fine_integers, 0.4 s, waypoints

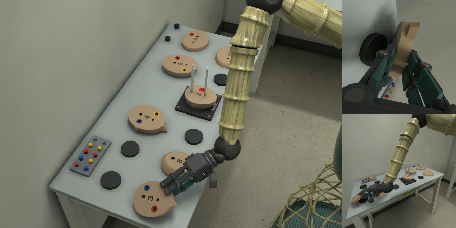R 690 315 870, 64 65 -40, 28 29 91, 23. Base. Camera 483 945 1932, 21 -65 -73, -95 -31 0
68951,31539,87012,8864,21581,14048,2262,0,0,0

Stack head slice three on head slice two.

68967,31379,89174,8873,21552,14098,0,3,2,2
